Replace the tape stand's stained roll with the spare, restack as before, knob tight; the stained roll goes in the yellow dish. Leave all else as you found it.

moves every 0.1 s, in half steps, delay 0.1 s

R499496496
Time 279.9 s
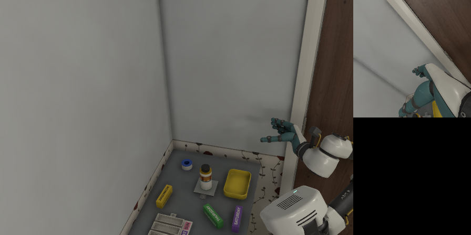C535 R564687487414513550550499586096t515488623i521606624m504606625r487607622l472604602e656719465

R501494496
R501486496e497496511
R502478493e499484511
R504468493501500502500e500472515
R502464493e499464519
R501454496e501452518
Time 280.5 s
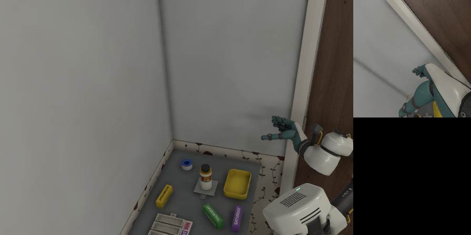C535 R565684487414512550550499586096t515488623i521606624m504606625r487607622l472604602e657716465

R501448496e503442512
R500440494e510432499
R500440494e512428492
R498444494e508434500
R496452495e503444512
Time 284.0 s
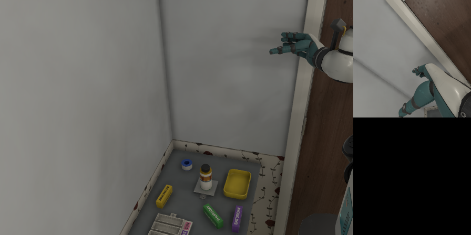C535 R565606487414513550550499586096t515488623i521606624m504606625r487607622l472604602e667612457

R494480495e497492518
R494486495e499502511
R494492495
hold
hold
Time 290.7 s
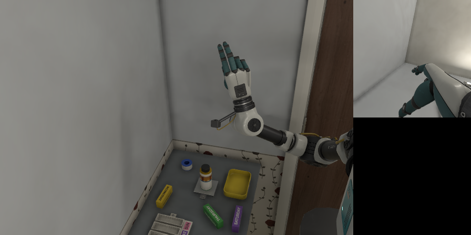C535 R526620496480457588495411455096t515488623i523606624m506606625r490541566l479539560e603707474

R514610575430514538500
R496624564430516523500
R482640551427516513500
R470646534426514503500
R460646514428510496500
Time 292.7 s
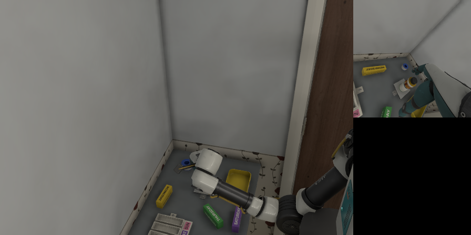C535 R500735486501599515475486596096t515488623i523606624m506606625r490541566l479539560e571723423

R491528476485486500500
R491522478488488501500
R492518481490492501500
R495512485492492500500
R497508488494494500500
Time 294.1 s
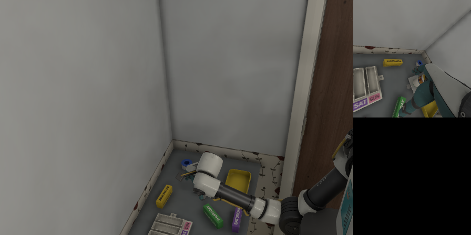C535 R496744479500600500462500593096t515488623i523606624m506606625r490541566l479539560e573724422

R501494496
hold
hold
R501496498 B500497500
B500489499
B501477498
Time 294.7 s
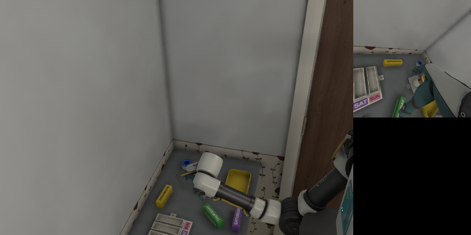C535 R496744478500600500462500593096t515488623i523606624m506606625r490541566l479539560e573723422

B502465497
B502456497
B502452496
B502450496
B502453496
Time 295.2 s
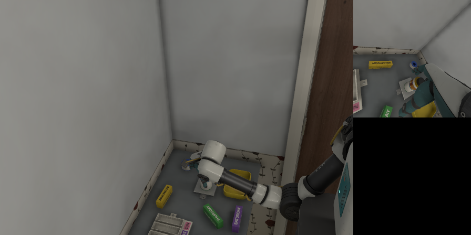C535 R502744497500600500463500593096t515488623i523606624m506606625r490541566l479539560e578724440

B501459497
B501470498
B500481499
hold
hold
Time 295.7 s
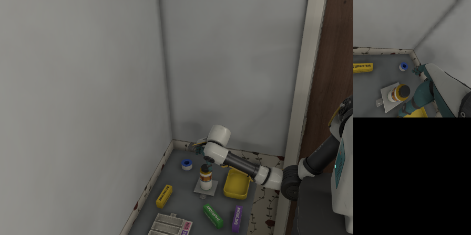C535 R508744516500600500464500593096t515488623i523606624m506606625r490541566l479539560e583723457

hold
hold
hold
hold
hold
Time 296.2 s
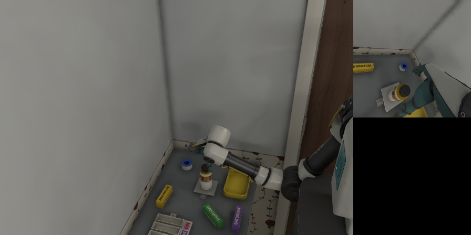C535 R508744515500600500464500593096t515488623i523606624m506606625r490541566l479539560e584723458

hold
hold
R501496496500504500500t500508501i500489501m500492500
R501498498500510500500t500512501i500485501m500488500
R502498499500522500500t500513501i501487500m500488500
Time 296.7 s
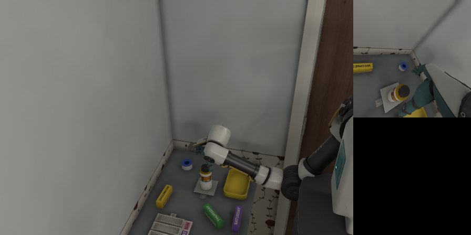C535 R508744516500600500465500594096t515490624i523602625m506604625r490541566l479539560e583723458

R502500499500530500500t500512500i501489500m500488500
R501500498500538500500t500513500i500488500m500488500
R503502495500540500500t500512500i500494500m500488500
R501500496502542499500t500505500i500495500m500495500
R503500497502542499500t500504500i500497500m500495500
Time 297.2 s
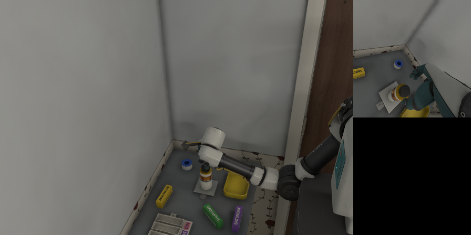C535 R508745516500600500489500599057t515511624i524581625m506584625r490541566l479539560e579721456

R503500497500542500500t500499500i500499500m500499500
R503500497500540500500t500509499i499495500m500494499r500500498l500500499
R501500498500540500500t500502500i500499500m500498500r500500499l501500500
R501500498500540500500t501511499i500494499m500494499r500500499l500500499
R501500498500542500500t500498500i500501500m500501500r500500501l500500501
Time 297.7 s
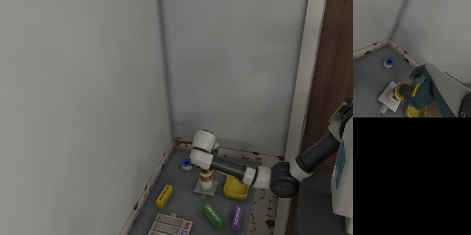C535 R509746516500600500524500597045t515517624i523577625m506578625r490541565l479539559e573717457

R503500495500542500500i500502500
R503500497500542500500
R503500497500542500500
R501500498500542500500
R503500497500540500500
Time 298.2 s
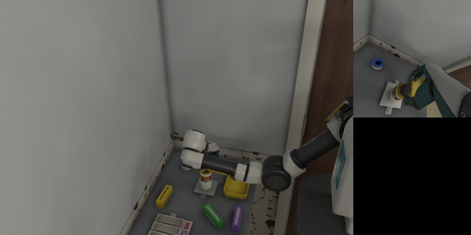C535 R509746515500600500557500582047t515516624i524578625m506578625r490540566l478539560e566712460

R503498497500540500500
R501502498500536500500
R501510498500528500500
R503522497500520500500
R503528497
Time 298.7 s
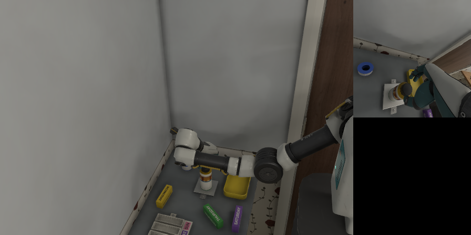C535 R509748515500600500579500561048t515516624i524578625m506578625r490540566l478539560e560706463

R501528498
R501516498
hold
hold
Rt500506500i500494500m500495500
R501496498500498500500t500512500i500488500m500489500
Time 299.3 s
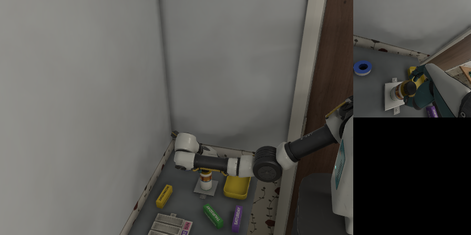C535 R509754515500600500582500557048t515516624i524578625m506578625r490540566l478539560e560705464

Rt500512500i500488500m500489500
R501496498500496500500t500499500i500489500m500489500
Rt500503499i500501500m500501500r500500499l500500499
Rt501518495i499495497m500496497r500500498l501500498
R501498496500498500500t503533489i498490496m500491495r500500497l501500497
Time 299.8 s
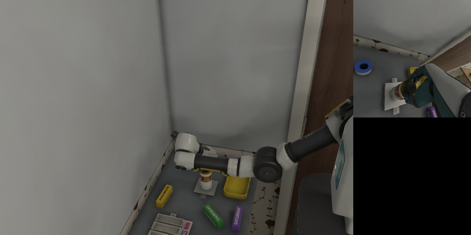C535 R509753515500600500581500559031t515520624i524566626m506567626r490540566l478539560e560706464

R501496498500496500500t504536486i498486495m500486494r500500497
R504496499500486500500t503534487i498485495r500500497l501500497
R504496499500474500500t503535487i498482495m499484494r500500497
R504496499502458501500r500500497l501500498
R502496499502444501500r500500497l500500498
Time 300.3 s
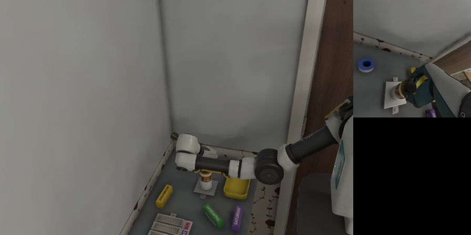C535 R509754515500600500575500566027t517525624i524567625m506567624r490540562l479539555e562708462

R502496499502430499500
R501496502500420500500t496536486i498482494m501487495r499501497l500501498
R499496502500404500500
R498498501500388500500t492535486
R500498500502380499500m500487494r500501499l500501499
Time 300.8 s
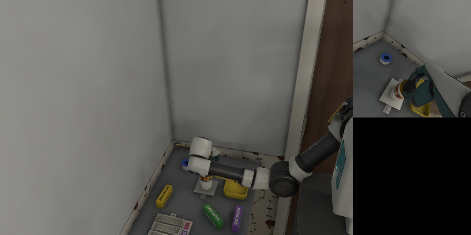C535 R510754515500600499527501596027t521525624i524567625m506565624r490541558l479540552e574718457

R502498499502378501500
R504498501501378502500m499484493r500501499
R504498501500378500500
R504498501500378500500t502535486r500501499l500501499
R504498501502378499500
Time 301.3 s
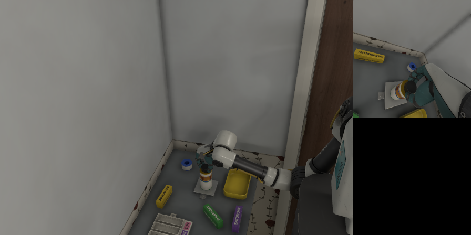C535 R509754515500600500433500574027t514525624i524567625m505567625r490542557l479541552e594727462

R503498503500378500500
R502498501500378500500
R503498503500380500500
R503498503500378500500
R503498503499378498500
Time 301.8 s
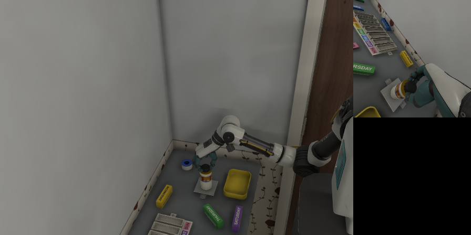C535 R509754515500600501402500483027t515525624i524567625m505567625r490542556l478542551e601722485

R503498503498380499500
R501498504498382499500
R501498502500384500500
R502498501500396500500
R502496499500416500500
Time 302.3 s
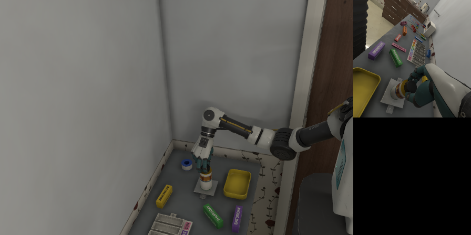C535 R509754515500600500461500408027t515526624i524567625m505568625r490543556l478542551e580708493

R502496499499448498500
hold
hold
hold
Rt501519494i498489497m501490496
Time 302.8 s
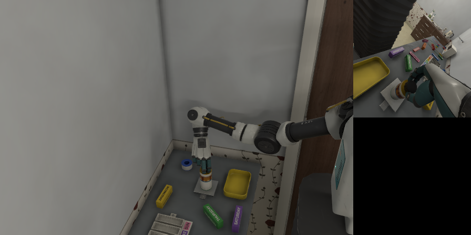C535 R509753515500600500499500400027t514526624i524567625m505568625r490543556l478542551e567699492

R501496498502504499500t500502500i500499500m500499500
R501496498502508499500t500498500i500502500m500502500
R501496498500518500500t500497500i500504500m499503500
R499496498500550500500t501492500i500508500m500507500r500499502l500499501
R501496498500584500500i499508500m500507500r500499504l500498504
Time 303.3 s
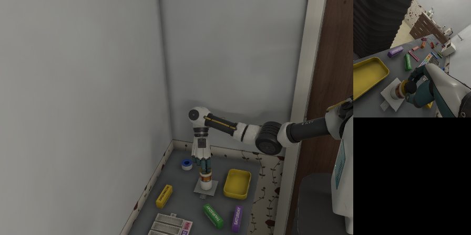C535 R509753515500600500494500400032t513523624i525570625m505571625r490543556l478542551e569700492

R503498497500608500500t501496500i499503500m501503500l501497504
R503496497501616502500t501500500r500499506l501499505
R503496495501620502500
R500496494501620502500r500499505l500500503
R498496494499622502500r500500502
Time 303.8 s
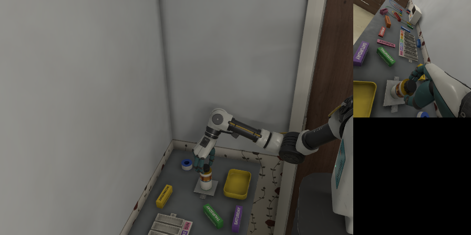C535 R510753515501600501422501438043t515518624i524576625m506576625r490541563l479539557e594716492

R499496496501622502500r500500502l500500502
R499498498501618502500
R499498498500618500500
R499498498502620499500
R499498498501622498500
